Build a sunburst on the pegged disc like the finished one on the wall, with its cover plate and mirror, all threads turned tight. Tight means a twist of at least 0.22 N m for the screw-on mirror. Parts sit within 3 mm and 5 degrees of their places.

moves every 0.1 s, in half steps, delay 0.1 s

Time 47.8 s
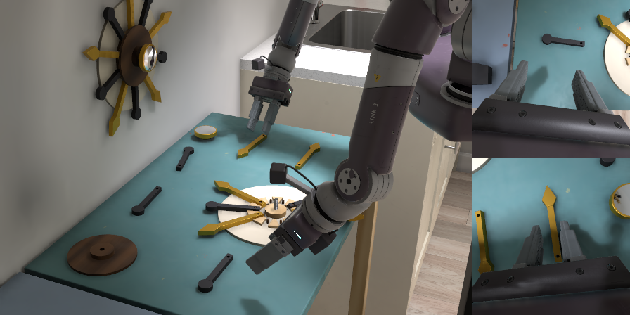C527 R513675632468576444413500550030e554569644 L510658478444576532549499587070e562550476

R499514498
hold
hold
hold
R503498501500500500470
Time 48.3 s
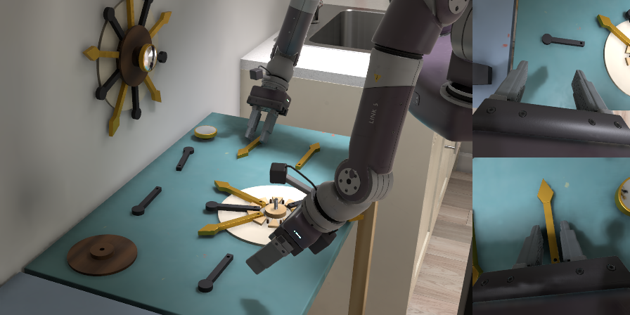C527 R512680632468576444414500550030e553574644 L510658478444576532549499587070e562550476

hold
hold
hold
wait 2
R502480499
R502458495500498500500
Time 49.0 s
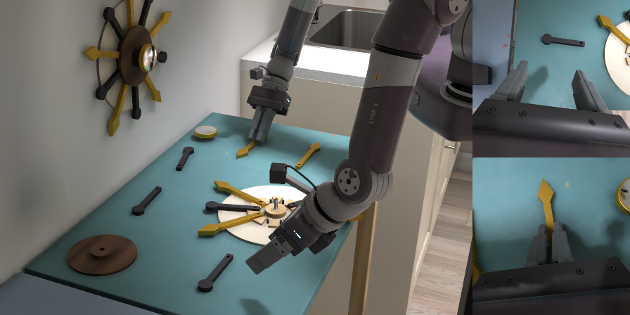C527 R512680632468576444414500550011e553574644 L510658478444576532549499587070e562550476

R505438474500492500500
R507432448500486500500
R510452418500480500500
R512480396498478501500
R512494385498478501500
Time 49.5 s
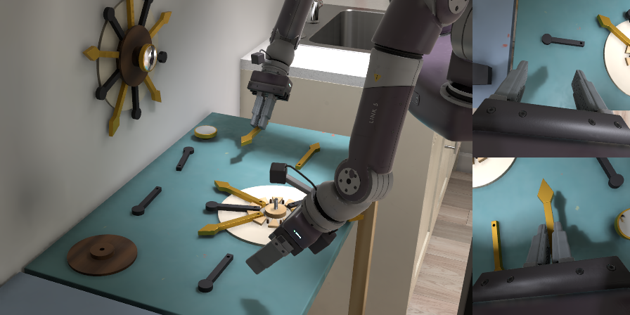C527 R513667622473577443410500543011e553560638 L510658478444576532549500587070e562550477

R512498385498478501500
R514498385498478501500
R515498382498478501500
R514498385498478501500
R514498385498478501500
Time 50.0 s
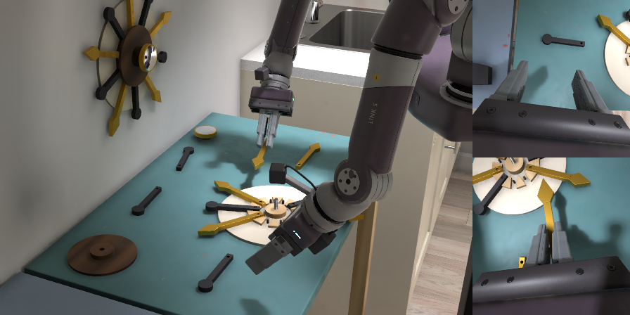C527 R516667593485577438403500524011e549558621 L510658478444576532549500587070e562550477

R515498386498480501500
R516498384498480501500
R516496384496478501500
R515496386496478501500
R515498386498478501500
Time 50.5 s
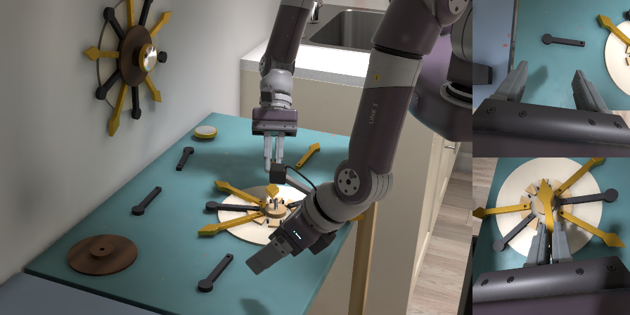C527 R520667563497577437400500505011e546558601 L510658478444576532549499587070e562550477

R515498386497478499500
R513500387497478499500
R513506393498480501500
R510526418498484501500
R508542449498490501500
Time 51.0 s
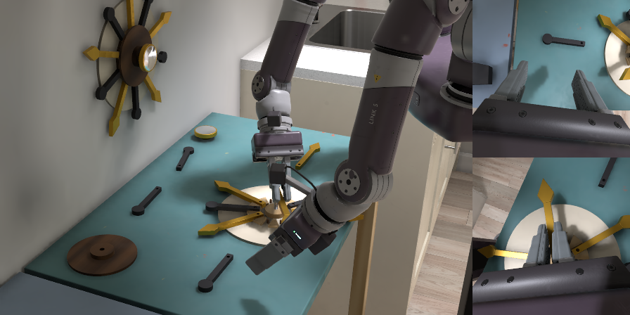C527 R522668534510577437401500485011e545561582 L510658478444576532549499587070e562550477

R504532479
R502512495
hold
hold
hold
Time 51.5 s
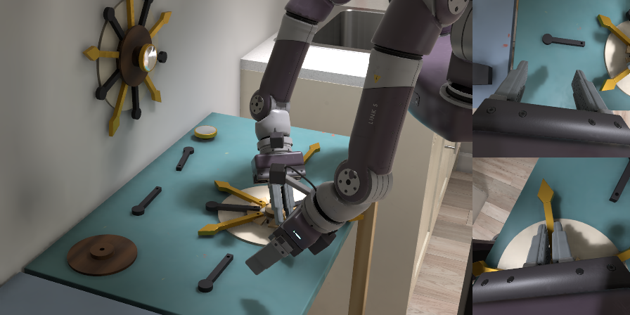C527 R523674527512577437402500481011e544568578 L510658478444576532549499587070e562550477

hold
hold
R501498504
hold
hold
hold
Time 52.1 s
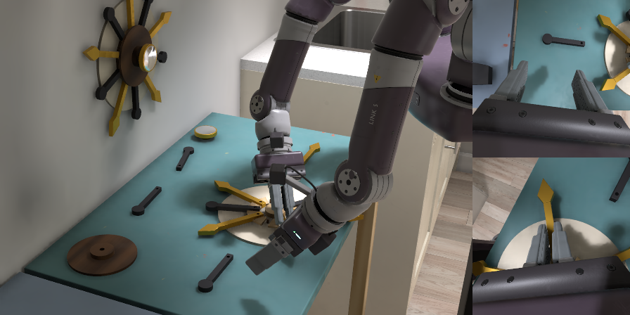C527 R523674527512577437402500481011e544568578 L510658478444576532549499587070e562550477

R505502507
R508504510
R507504508
R504504505
R501504502
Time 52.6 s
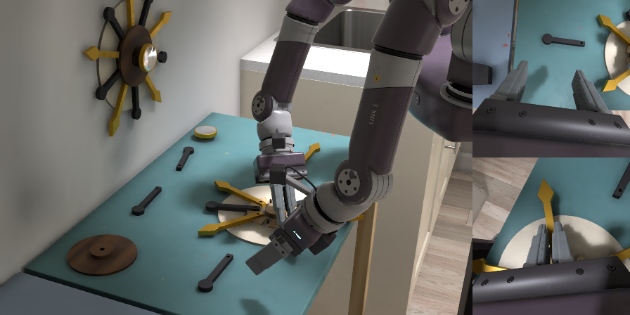C527 R524675528512577437402500481011e544568578 L510658478444576532549499587070e562550477

R501504502
R503506501
R503508501
R501512502
R501512502
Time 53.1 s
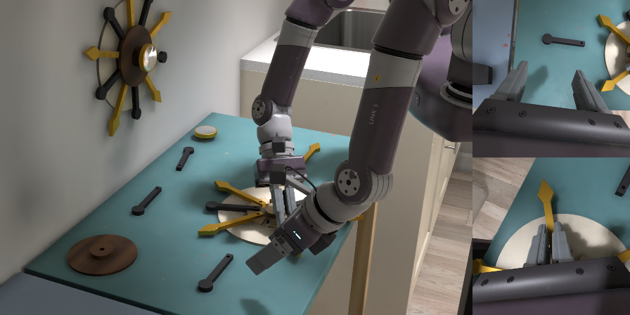C527 R524677528512577437402500481011e544570578 L510658478444576532549499587070e562550477

R503508503
hold
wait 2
R501498502
R501498502500500500515
hold
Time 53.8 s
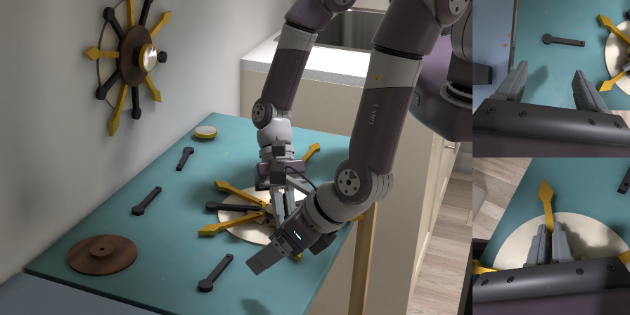C527 R524679528512577437402500481011e544572578 L510658478444576532549499587070e562550477

hold
hold
R503496501
R503484501
R500468500500502500507
R490450491498514501500
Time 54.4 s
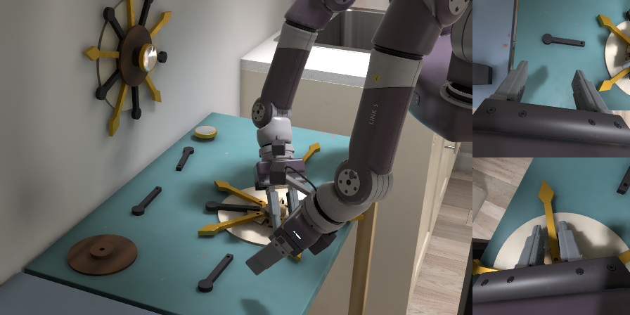C527 R524678528512577437402500481026e544571578 L510658478444576532549499587070e562550477

R477442481497526499507
R461456466497532499500
R445476455496534500508
R441492448496536500500
R438498447496536500500
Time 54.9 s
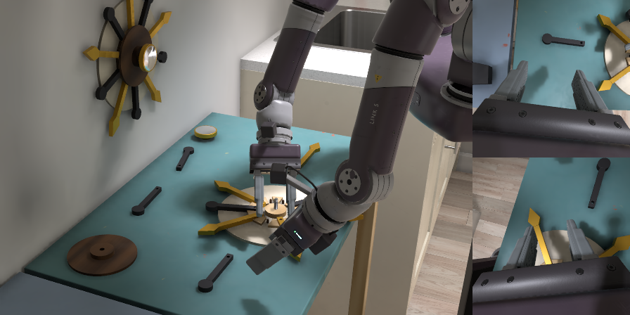C527 R516667522498576435400500503048e547563576 L510658478444576532549499587070e562550476

R438498447496536501500
R439498449496536501500
R445498453496532501500
R452500461497528503503
R470500478499518503500
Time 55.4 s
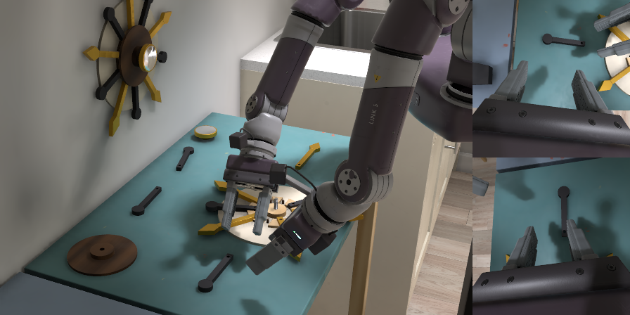C527 R500667508478574436406501533048e547569569 L510658478444576532549499587070e562550477

R489498494
hold
hold
R503498501
hold
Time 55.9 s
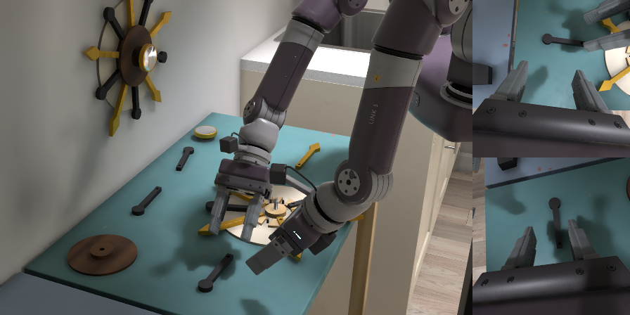C527 R496667505473573438409500540051e547571567 L510658478444576532549499587070e562550477

hold
hold
R489522489500502500486
R477544475500506500479
R477556475
R484554481498504501500
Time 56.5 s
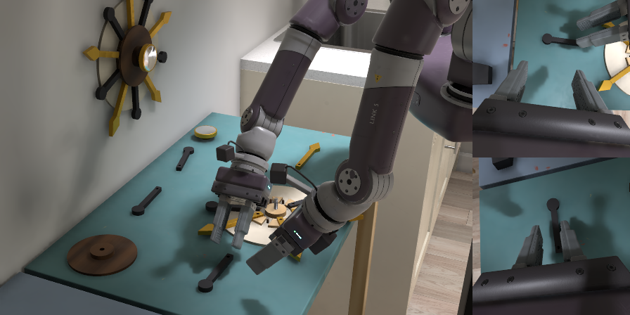C527 R494672502472574438409500542030e545576565 L510658478444576532549499587070e562550477

R493536492
R499516498
hold
hold
R501498502
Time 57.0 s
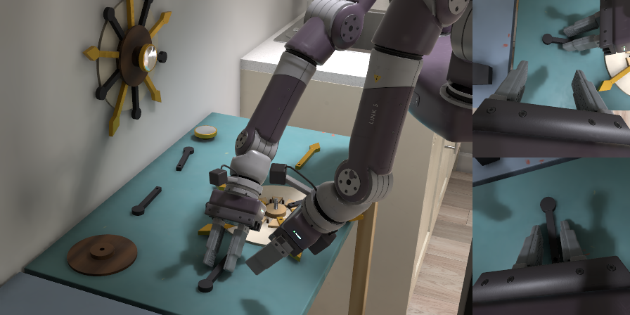C527 R491680499471573438410500543030e544585563 L510658478444576532549499587070e562550477

R501498502501500502470
hold
R503498501500500500500
hold
R501498504
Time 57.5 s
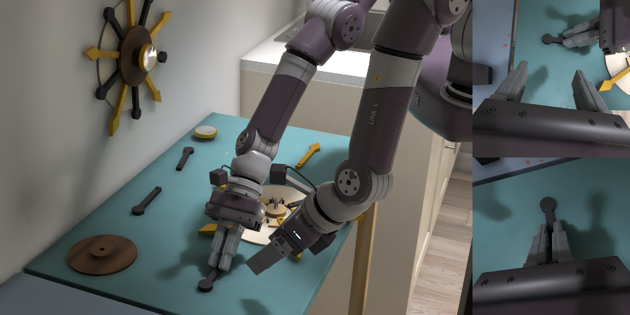C527 R491680499470573439410500544011e544586563 L510658478444576532549499587070e562550477

hold
hold
hold
R503482501
R503464503
R509442512
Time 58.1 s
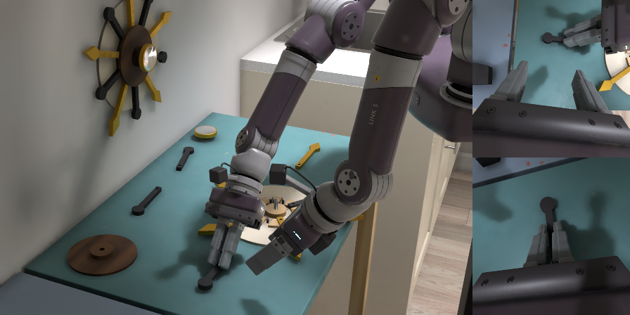C527 R491678500470573439410500544011e544584563 L510658478444576532549499587070e562550477

R519432525
R533446549
R549472573500498500500
R556492585
R556500585
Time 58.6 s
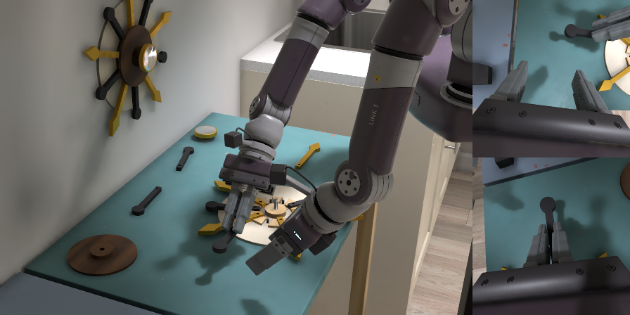C527 R499667511470573438410499543011e549570569 L510658478444576532549499587070e562550477

R556508585
R553516580500498500500
R538532558
R522546532
R510534513
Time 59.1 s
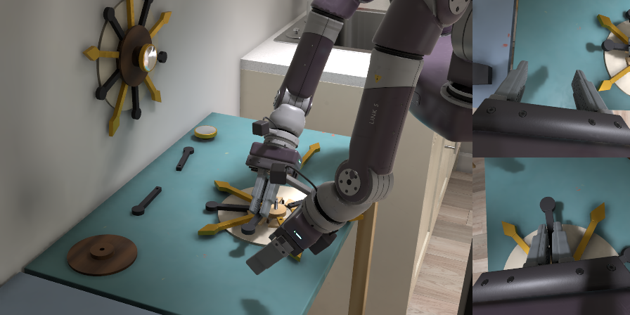C527 R511671529471573438409500542011e557567581 L510658478444576532549499587070e562550476

hold
R501500504
hold
hold
R501500504
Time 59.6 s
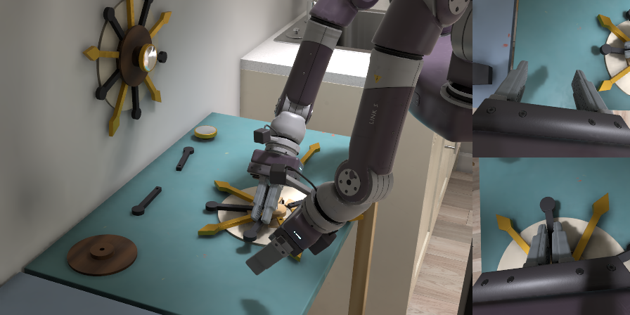C527 R511675530471573438409500542011e556571581 L510658478444576532549499587070e562550477

R502504506e491502499
R502504506e488502496
R503504503e490502496
R503506501e492504497
R502508499e491508495
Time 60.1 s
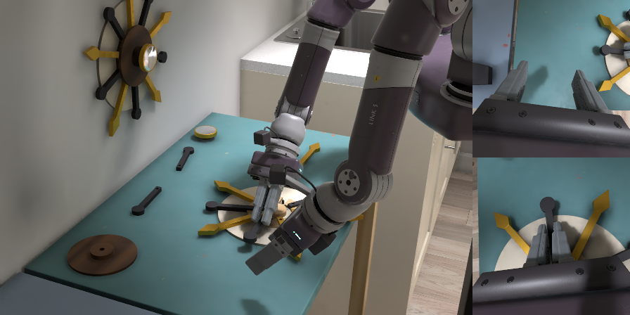C527 R511676530471573438409500542011e555571581 L510658478444576532549499587070e562550476

R503512501e490510496
R501514504e489510494
hold
hold
R503498501
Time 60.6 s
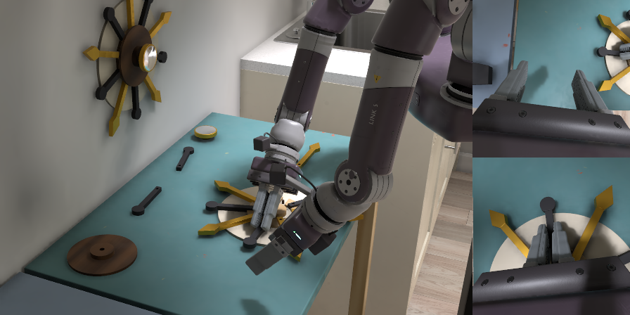C527 R511679530471573438409500542011e552573580 L510658478444576532549499587070e562550477

hold
hold
hold
R501498502500500500515
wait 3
R503488501
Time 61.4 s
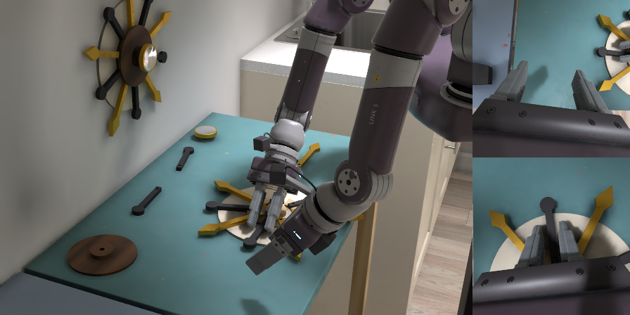C527 R511679530471573438409500542026e552573579 L510658478444576532549499587070e562550477

R503470501
R487452511500500500507
R464440527502500499500
R439450546502498499506
R420476560502498499500e437480532
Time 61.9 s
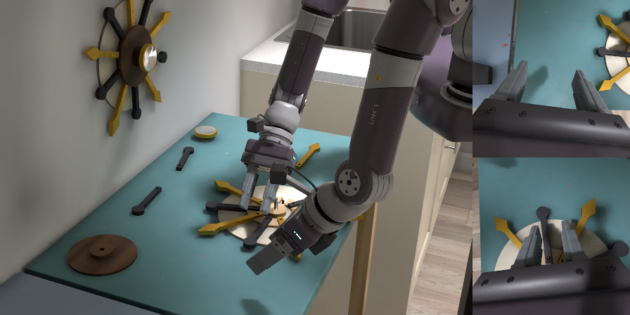C527 R507669534471573439409500542039e551565582 L510658478444576532549499587070e562550476

R410498566503500497507
R406504567504500499500
R405504570504500499504
R407502569
R409502569503500501500
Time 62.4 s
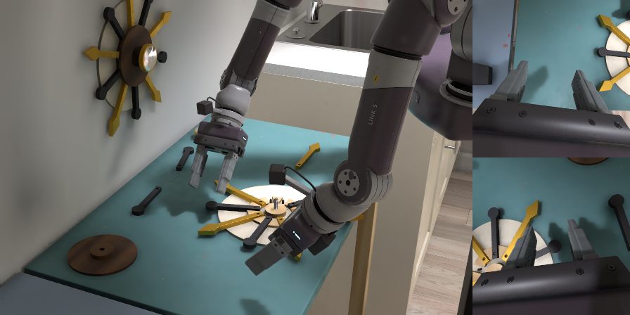C527 R482668551473575440409501541050e535565591 L509658478444576532549499587070e562550476

R409502569504498500500
R414502565
R423502556
R448500538503502501500
R477498518
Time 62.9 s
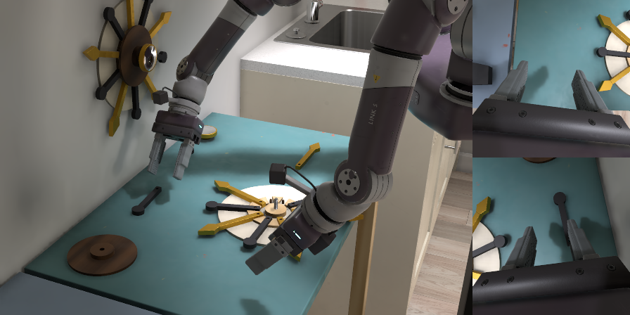C527 R461670566475576440408501540050e524574602 L509658478444576532549499587070e562550476

R495496504
R502498499500500500500
hold
hold
hold
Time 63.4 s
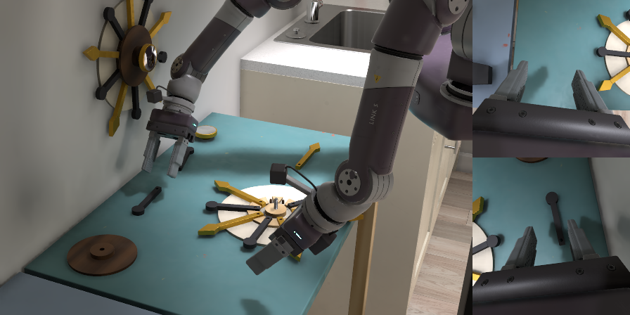C527 R459670567474577441409501541050e523576603 L510658478444576532549499587070e562550476

R492518480501498502489
R482536460501498502487
R485540463500498500500
R492528480
R498520494
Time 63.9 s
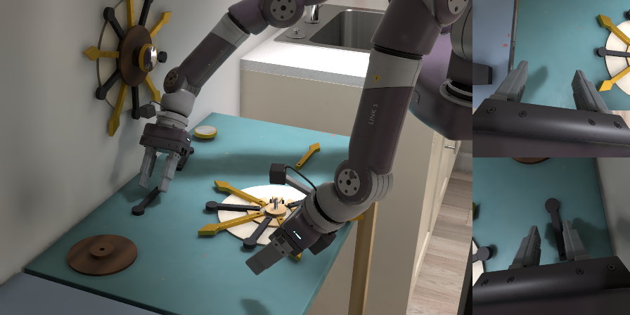C527 R456676561475577441408501539037e522585599 L510658478444576532549499587070e562550476

R502516499
R503512501
R503508501
hold
hold
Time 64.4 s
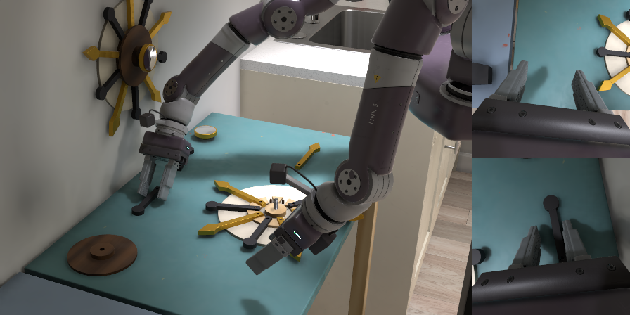C527 R455680561475577441408500539037e522591599 L510658478444576532549499587070e562550476

hold
R501498502498500501463
hold
R503498501
hold
hold
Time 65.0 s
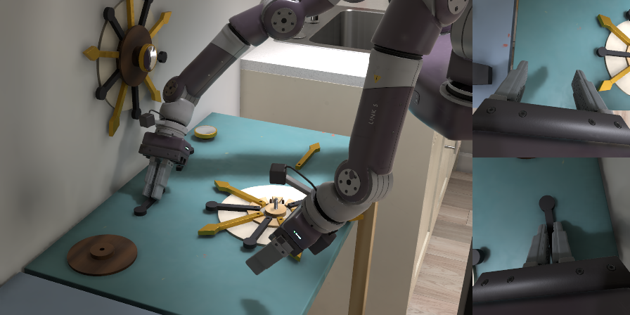C527 R455680561475576440408500539011e522591599 L510658478444576532549499587070e562550476

hold
hold
hold
R503496501
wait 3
R508480499
R519460494
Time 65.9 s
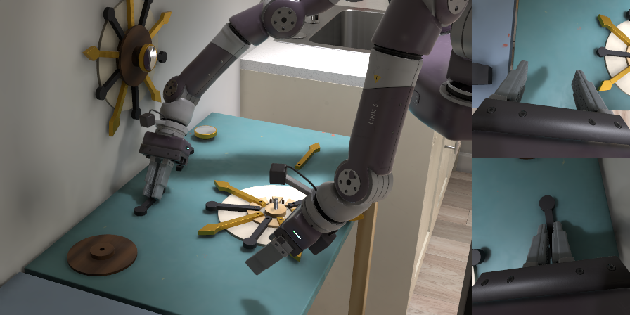C527 R455680561475576440408500539011e522591599 L510658478444576532549499587070e562550476

R543442483
R569436473
R590450466500496500500
R600472464500492500500
R593490469499480498500
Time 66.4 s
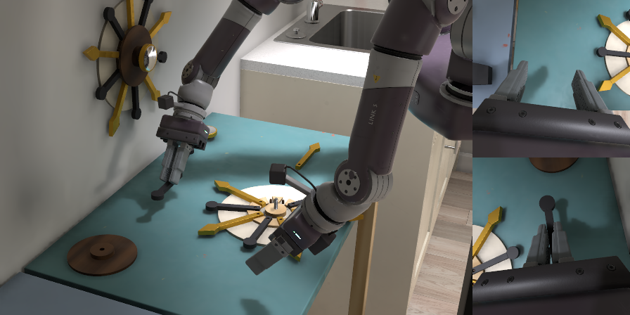C527 R468668556474576441408499539011e526570595 L510658478444576532549499587070e562550476

R580498474499466498500
R574500479499460498500
R574500479499460498500
R575500479499460498500
R575498479500458500500
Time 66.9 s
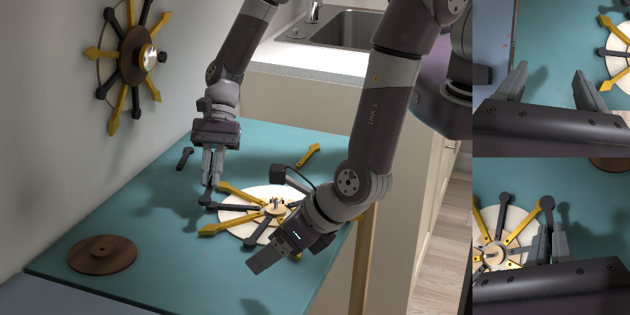C527 R488667549491577436401500514011e531564592 L509658478444576532549499587070e562550476

R574498481500458500500
R572500482500460500500
R572500482500460500500
R572498482499460498500
R572498482499460498500
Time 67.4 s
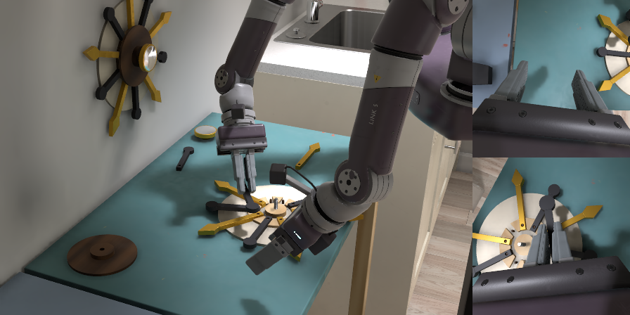C527 R507667543514577437403499477011e532562588 L510658478444576532549499587070e562550476

R573498484500460500500
R571498484500462500500
R571500484500460500500
R569504485500460500500
R566514487500462500500
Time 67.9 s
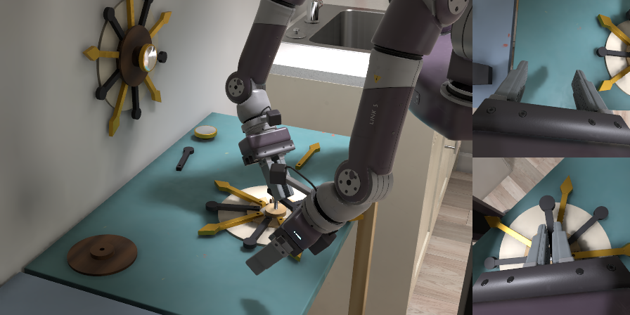C527 R525667538535577446417499445011e535561581 L510658478444576532549499587070e562550476

R548532492502472499500
R528544495500482500500
R513532499
R505512502500498500500
R503500503500500500500
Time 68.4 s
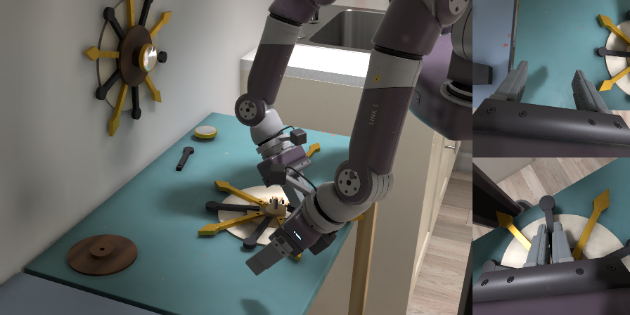C527 R536674535546577456431500428011e536568575 L510658477444576532549499587070e562550476

R503498501
hold
R499498498
R499500496
R499502498
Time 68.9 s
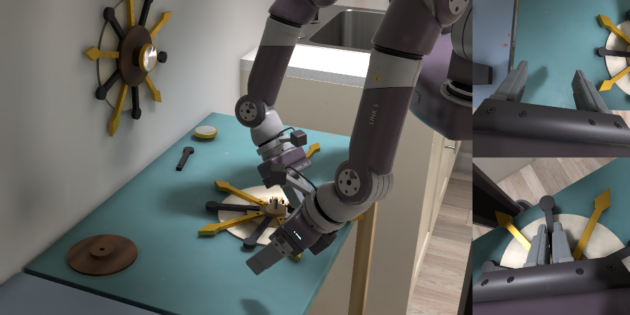C527 R536675535546577456431500428011e536568574 L510658478444576532549499587070e562550476

R500504500
R501506502
R503508501
R503512501
R501514502
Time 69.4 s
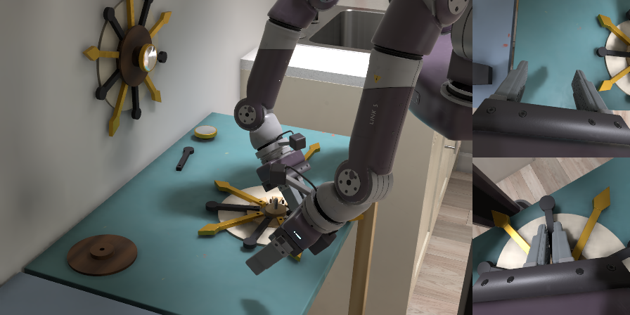C527 R536676535547577456431500428011e536570574 L510658478444576532549499587070e562550476

hold
hold
R503498501
hold
R503500501500500500515
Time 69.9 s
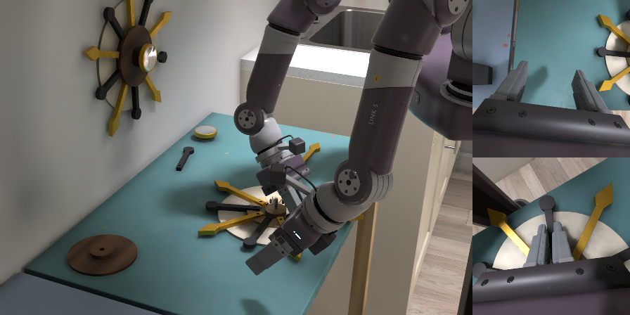C527 R535678535546577456431500428011e536572574 L510658478444576532549499587070e562550476

R501498502
hold
hold
R503496501
R503480501500502500500
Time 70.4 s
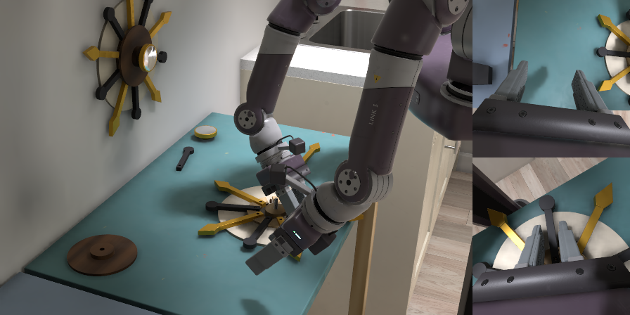C527 R535678535547577456431500428026e536572574 L510658478444576532549499587070e562550476

R499462507500504500504
R484448524501514502500
R467442546501524502505
R450460569503532501500
R439484585503534501504
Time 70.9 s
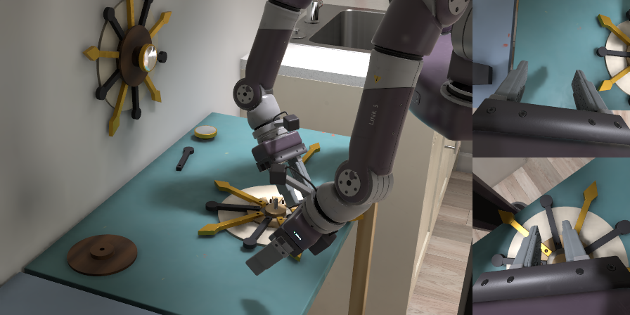C527 R531667541539577451422499437035e536562579 L510658477444576532549499587070e562550476

R435500591503532501500
R434502593505532502505e490504571
R434502593505534502500
R434500593505534502504
R434500593505534502500
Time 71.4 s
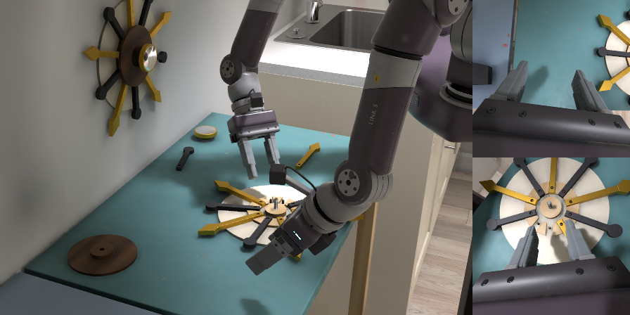C527 R514667564522579443407500463048e533560598 L510658478444576532549499587070e562550476

R433502596505532502500
R433502596504532500500
R432502594504534500500
R434502593504534500500
R435500595505534502503
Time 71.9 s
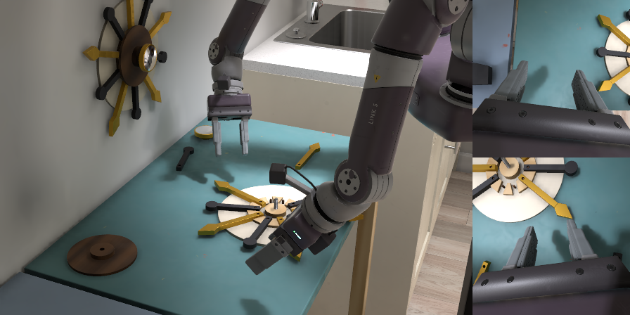C527 R496667588505581442400500492048e530562614 L510658478444576532549499587070e562550476

R435500595507534501500
R435500595506534500500
R442502586504530500500
R452502569503524501500
R473500541503514501500
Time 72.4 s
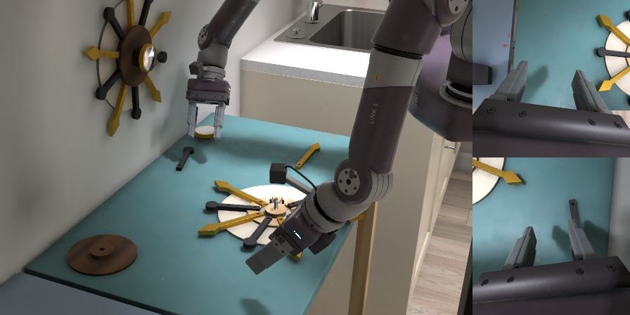C527 R480668611489583446402500520051e529567627 L510658478444576532549499587070e562550476

R491500516503506501500
hold
R502498499
hold
hold
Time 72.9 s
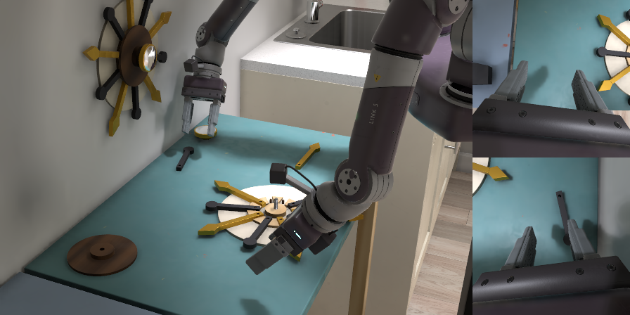C527 R477668614486584447403500525051e529568629 L510658478444576532549499587070e562550477

hold
R501500497
hold
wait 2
R487522479
R475542458
